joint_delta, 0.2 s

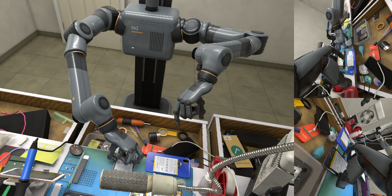R joints 98 30 -120 51 -4 30 82, 745 36 127, 43 2 -90, 11 99 7, 33, tips 16 13 111, 27 80 112, 6 45 63, -14 43 57. L joints 60 86 -46 120 81 -56 -10, 607 236 256, 35 24 -90, -57 82 0, 47, tips 17 -3 123, 27 -90 124, 6 -44 75, -13 -40 67. Torso joints 438. Camera 1085 138 767, -73 -9 -68, -17 98 6

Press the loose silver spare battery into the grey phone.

R491494501492501499495485t502512498i499487497m500500500r500500500 L500498499497500500499501t500500500i501501500m500500500r500500500
